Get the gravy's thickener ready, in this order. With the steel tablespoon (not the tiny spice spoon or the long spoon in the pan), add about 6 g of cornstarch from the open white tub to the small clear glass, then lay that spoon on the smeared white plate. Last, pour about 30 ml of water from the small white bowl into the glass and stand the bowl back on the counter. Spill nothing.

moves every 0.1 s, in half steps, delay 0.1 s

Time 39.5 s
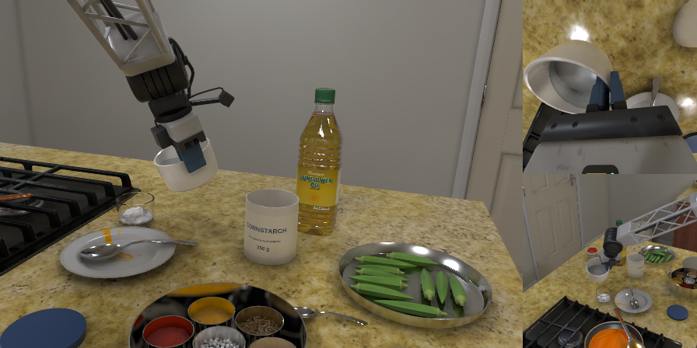C518 R470565463530593523551506414007e445452311

hold
hold
hold
hold
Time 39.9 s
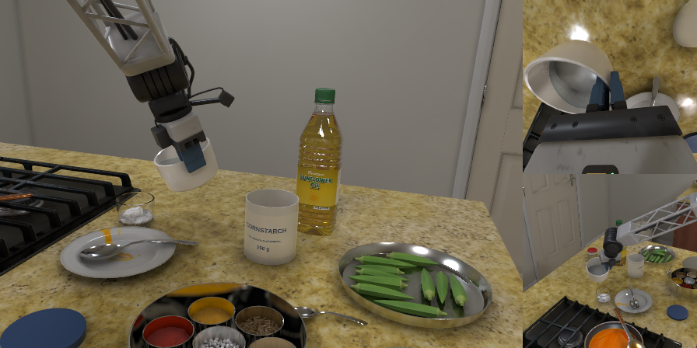C518 R470565463530593523551506414007e445452311

hold
hold
hold
hold
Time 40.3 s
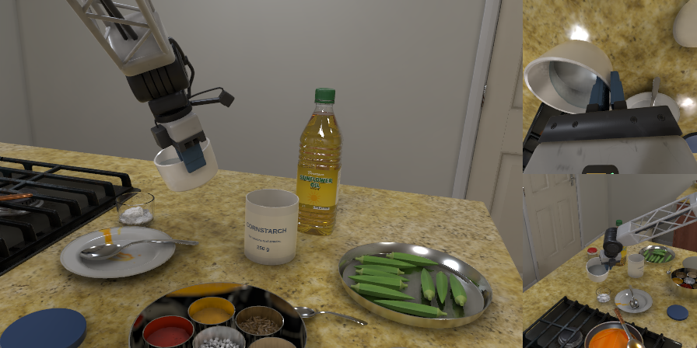C518 R470565463530593523550506414007e445452311

hold
R493498496
R485498492503500500500
R474498487504500498500
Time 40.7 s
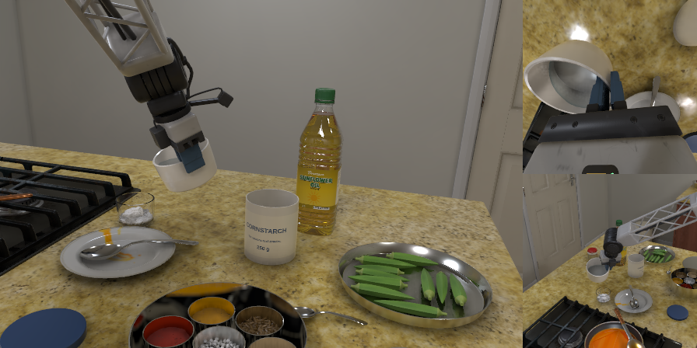C518 R469566463530593523550506414007e445452311

R464500480504498498500
R459502476504498498500
R461504478504500498500
R468500485
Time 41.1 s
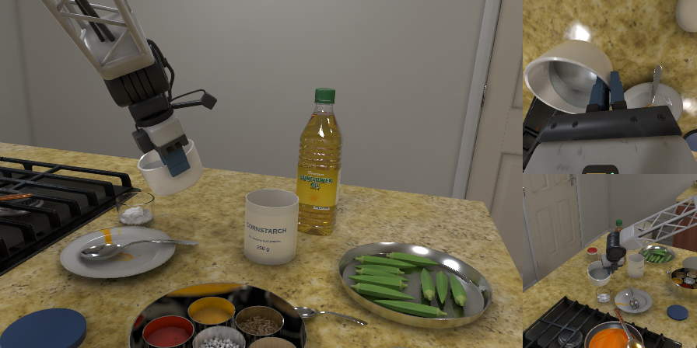C518 R462566459531592525551506414007e442450307

R480498490503500497500
R487496494505500494500
R491494495507500490500
R493494496508500488500
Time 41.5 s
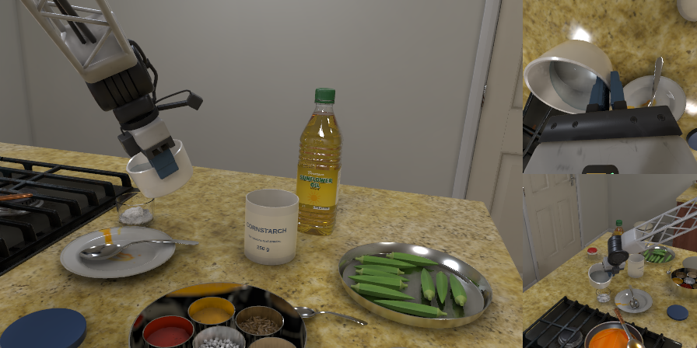C518 R458566457535590527551506414007e439449305

R494494497509500490500
R494494497509500490500
R494496497508500491500
hold
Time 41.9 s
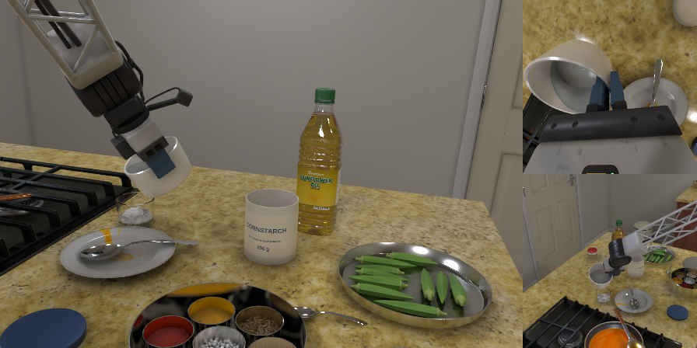C518 R457566456542585532552506415007e438448303

R499496499503500497500
R499496499503500497500
R496496499503500497500
R496498499503500497500
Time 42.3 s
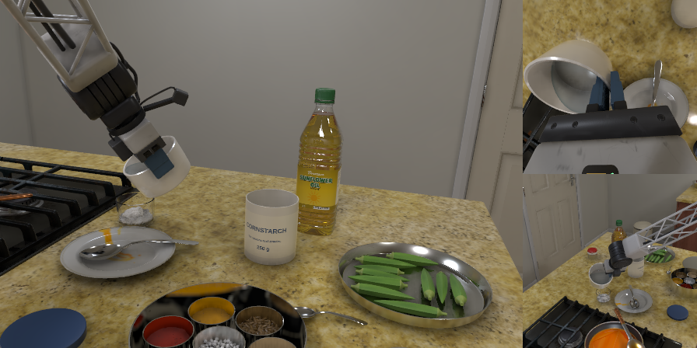C518 R456566456544583533552506415007e437448303

R499496499504500496500
R499496499
R499496499504498498500
R499498499504500498500
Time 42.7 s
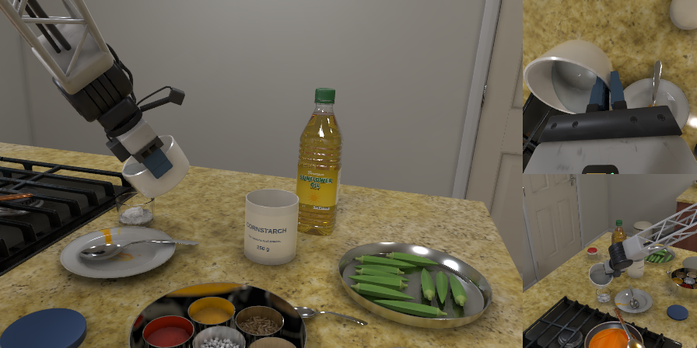C518 R456565456547582534552505415007e436448302

R499496499504500498500
R497496500503500497500
R497496500503500497500
hold
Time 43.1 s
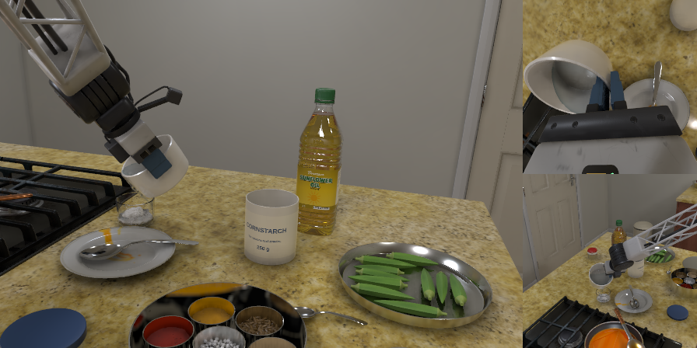C518 R455565455548580535552505415007e436448302

hold
R500496500503500500500
hold
hold
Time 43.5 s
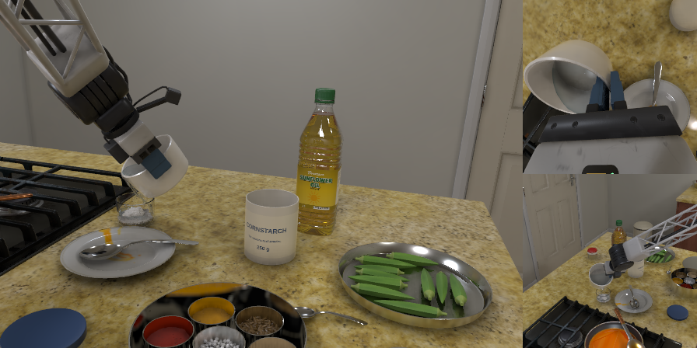C518 R455565455549580535552505415007e436448302

hold
hold
hold
R500498500500500503500
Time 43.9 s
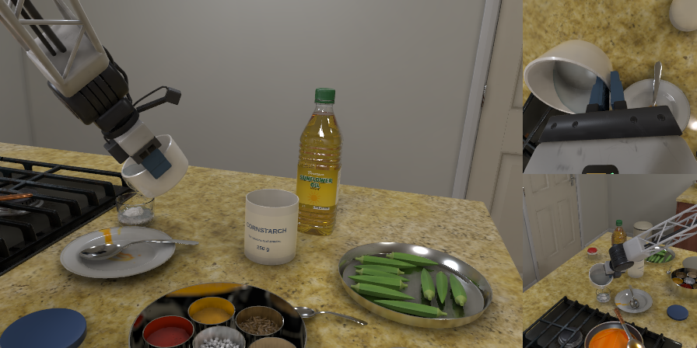C518 R455565455549580535552506415007e436448302

R501498501499500507500
R507500504496500513500
R509502505492500517500
R509502505491500519500
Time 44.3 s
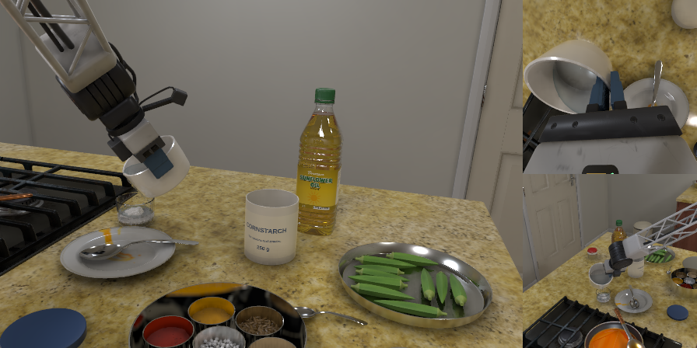C518 R456566456543584532552506415007e437448302

R507500504492500517500
R507500504495500514500
R504500504496500510500
hold
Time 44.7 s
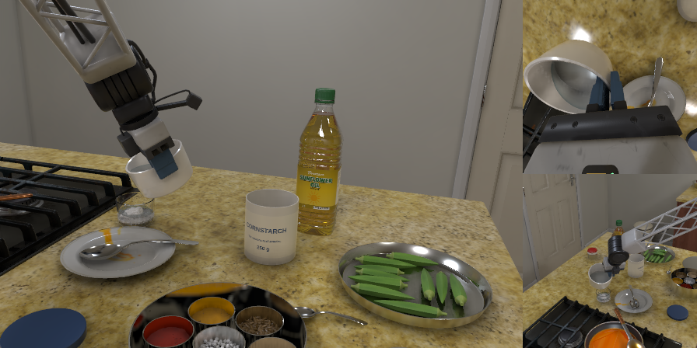C518 R458567457533590527552506415007e439449305

hold
hold
hold
hold
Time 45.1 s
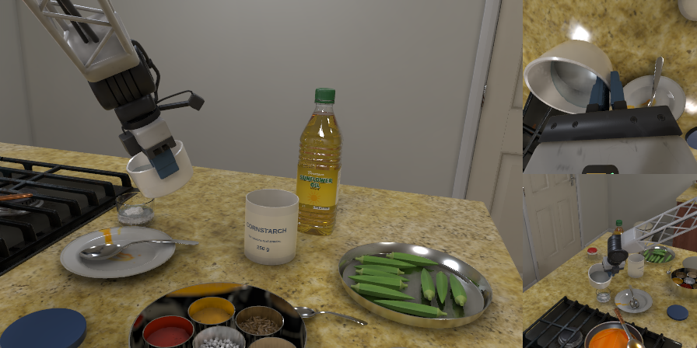C518 R458567457532591526551506414007e440449305

hold
hold
hold
hold
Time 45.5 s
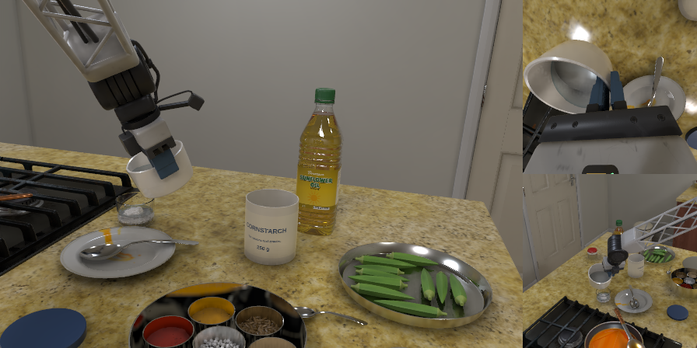C518 R458567457532591526551506414007e440449305

hold
hold
hold
hold
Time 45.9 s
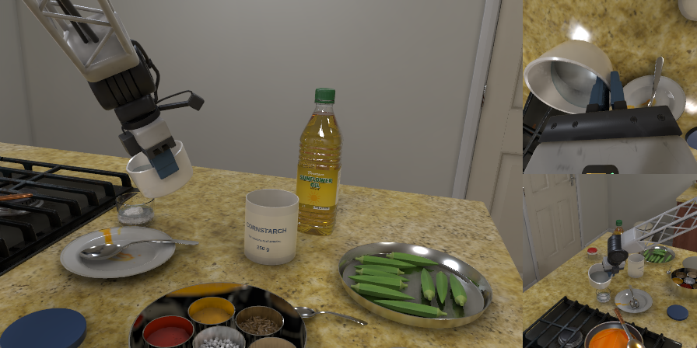C518 R458567457532591526551506414007e440449305

hold
hold
hold
hold
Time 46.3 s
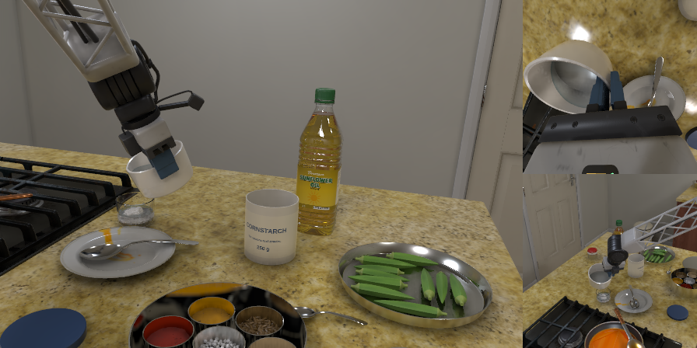C518 R458567457532591526551506414007e440449305

hold
hold
hold
hold
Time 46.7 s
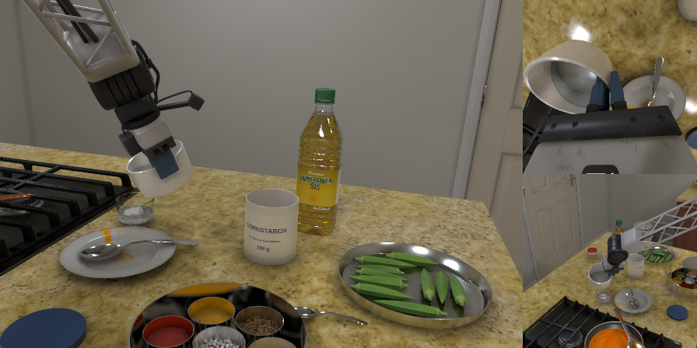C518 R458567457532591526551506414007e440449305

hold
hold
hold
hold
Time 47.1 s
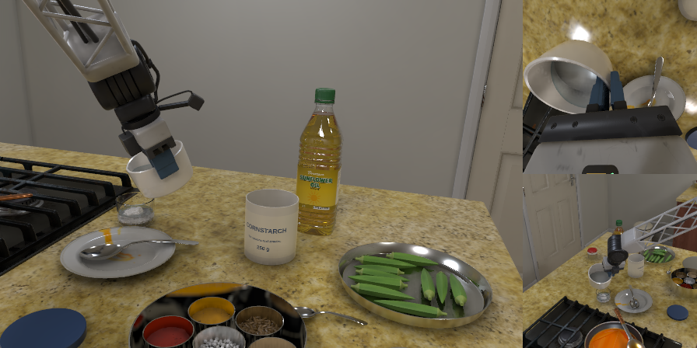C518 R458567457532591526551506414007e440449305

hold
hold
hold
hold
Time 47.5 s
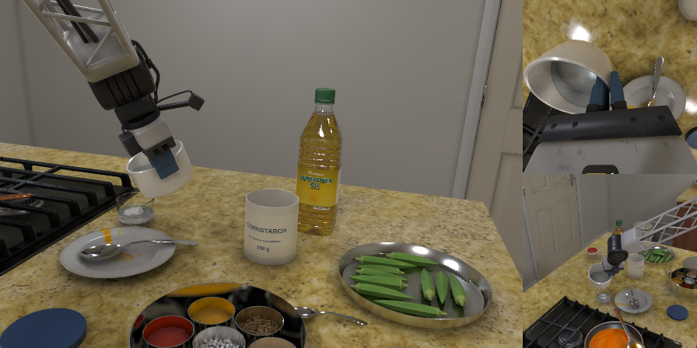C518 R458567457532591526551506414007e440449305

hold
hold
hold
hold
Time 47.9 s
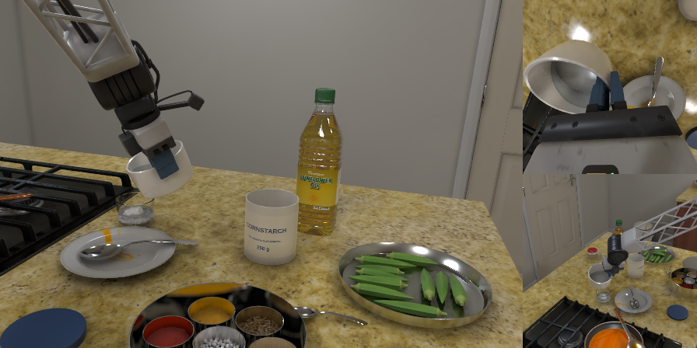C518 R458567457532591526551506414007e440449305

hold
hold
hold
R500496500501500501500
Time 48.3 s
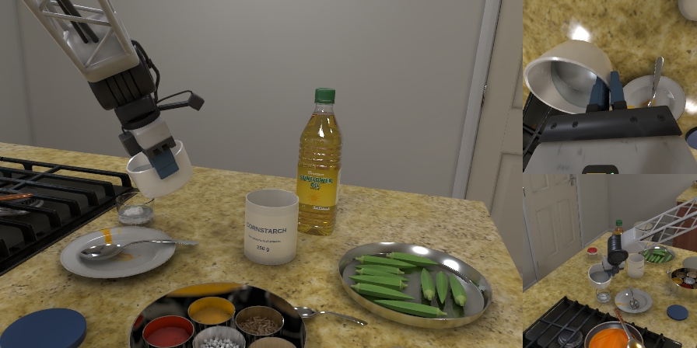C518 R458567457532591526551506414007e440449305

R504496501500500503500
R509498505500500506500
R517498511496500510500
R525498514495500514500
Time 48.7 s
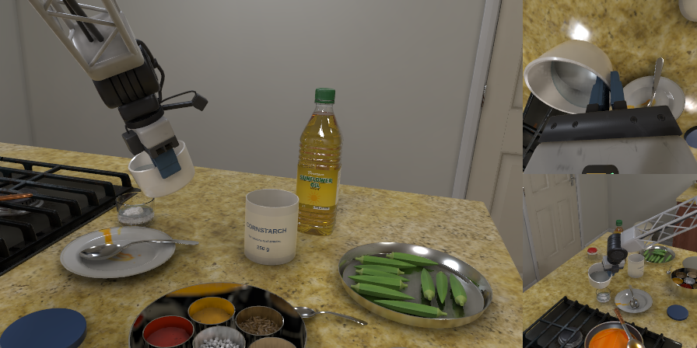C518 R459567458530592525551507414007e440449306

R536496520494502519500
R542496525491502522500
R543500536487502523500
R539502552490502523500
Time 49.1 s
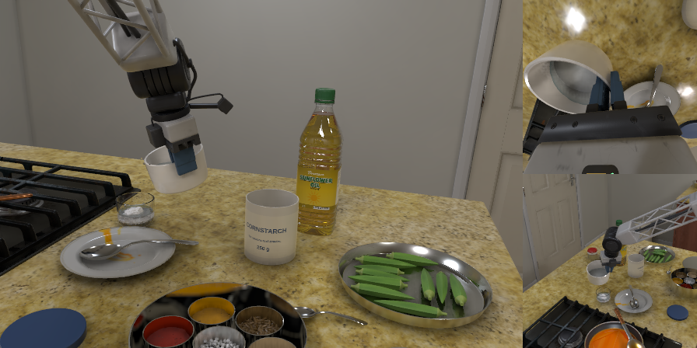C518 R467567462517597517550507414007e445452311

R530506574491504519500
R518512590494506516500
R512514597495508512500
R509514597498508509500
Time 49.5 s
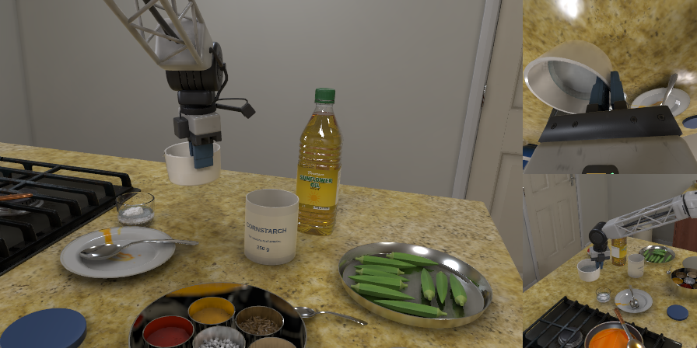C518 R472569478504599509546507411007e451462326

R507514587498506509500
R505514575499504507500
R504516555500504506500
R502520540500504503500
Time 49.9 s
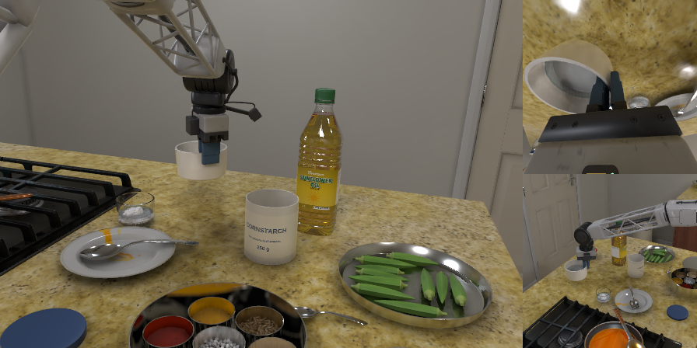C518 R473572496499600506542506409007e454477342

R503524524500502503500
R499532513
R500530506
R499530501
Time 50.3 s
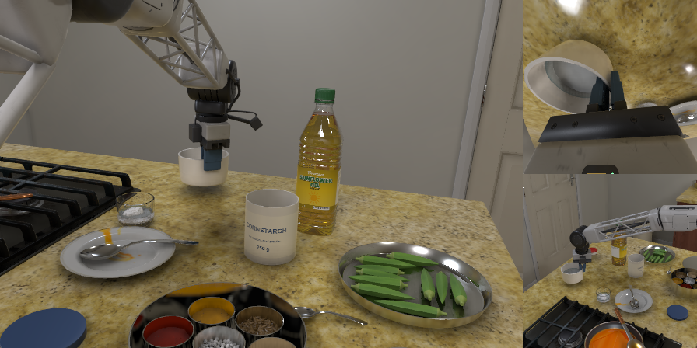C518 R474578500498600505541506409007e455484349

R500524500
R500518500500500500529
hold
R500502500
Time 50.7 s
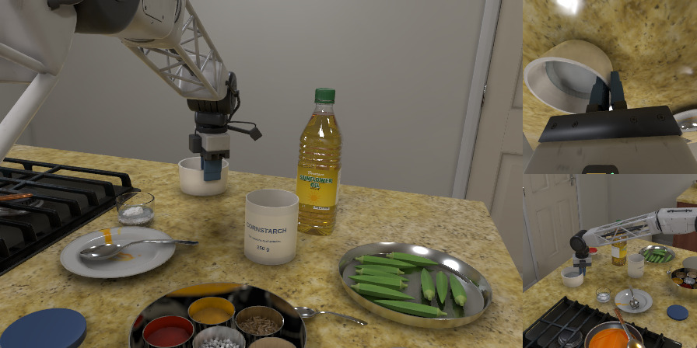C518 R474584500498600505541505409007e455486350

hold
hold
hold
hold
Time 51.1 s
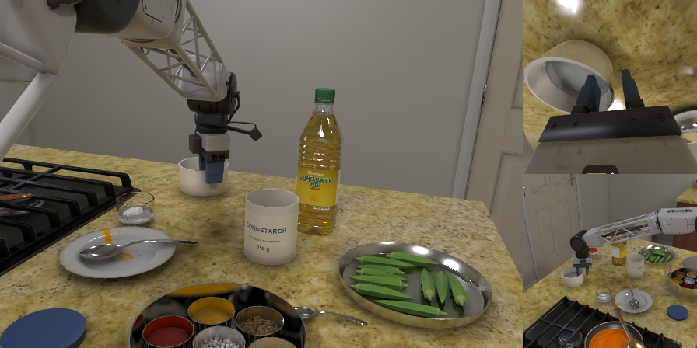C518 R474584500498600505541506409036e456486350

hold
R500488500
R500474500500500500540
R500450497500500500540
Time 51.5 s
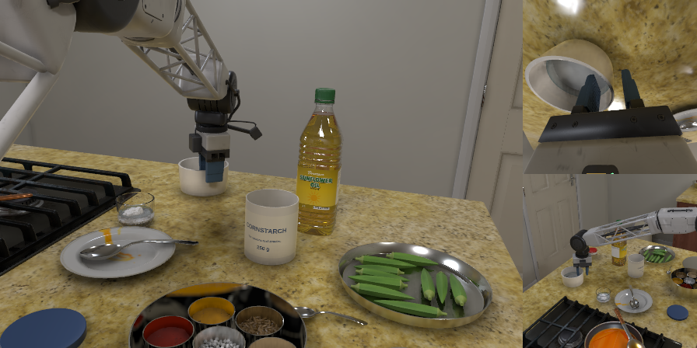C518 R474582500498600505541506409036e455486350

R498432490500500500540
R497416476500500500540
R495412463500500500540
R494416459500500500535
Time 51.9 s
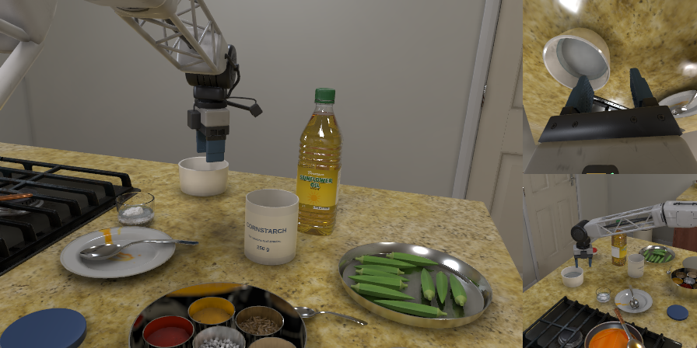C518 R473567497498600505541506409066e455480345

R494428462
R496450472
R498468482
R500488492
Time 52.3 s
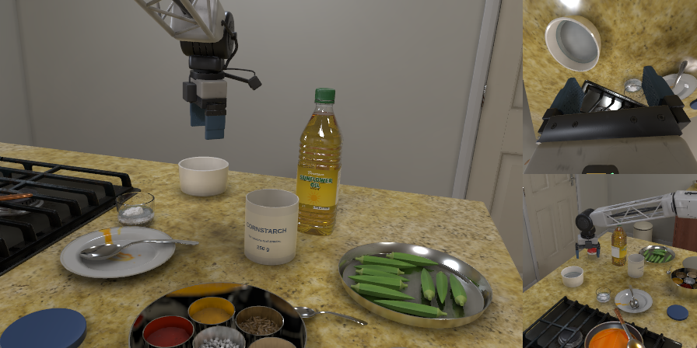C518 R472554490498600506541506409094e454471336

R500494497
hold
hold
hold
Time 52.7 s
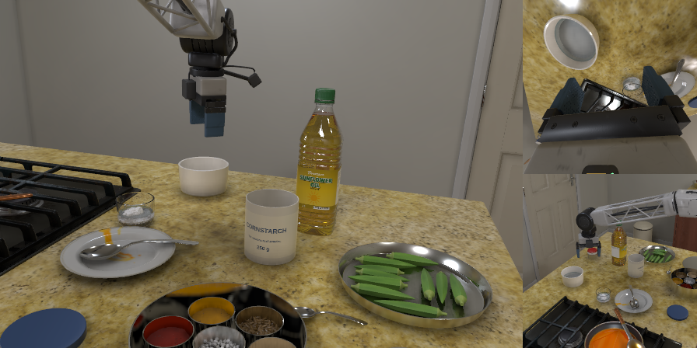C518 R472553489498600505541506409094e453469335

hold
hold
hold
hold
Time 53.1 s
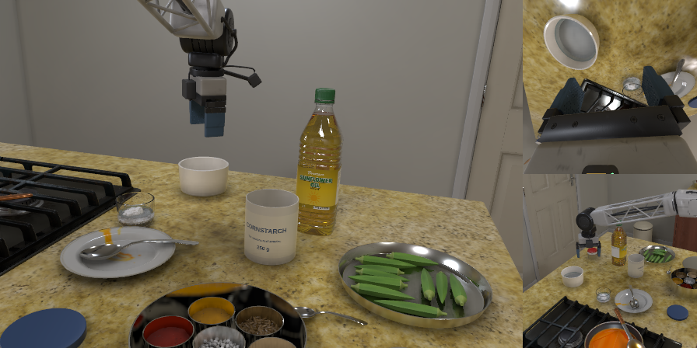C518 R472553489498600505541506409094e454470335

hold
hold
hold
hold
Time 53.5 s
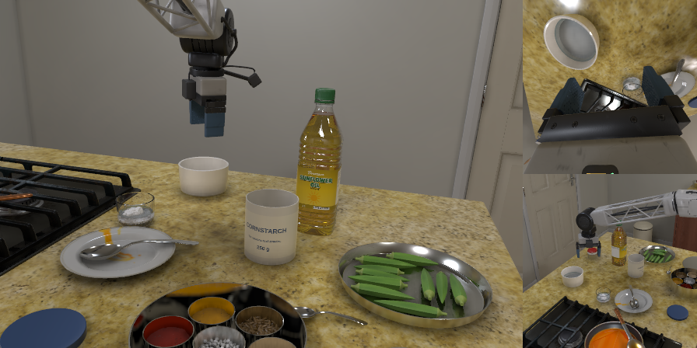C518 R472553489498600505541506409094e454470335

hold
hold
hold
hold
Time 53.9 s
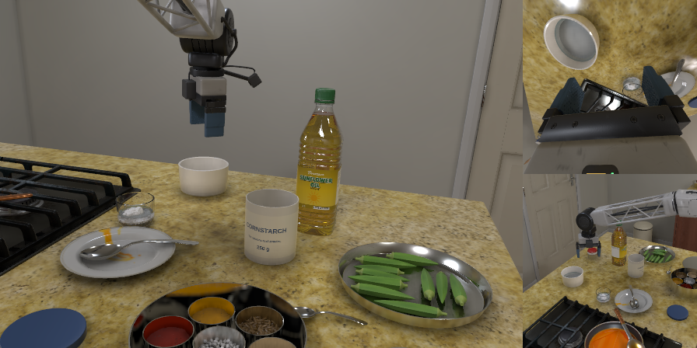C518 R472553489498600505541506409094e454470335

done
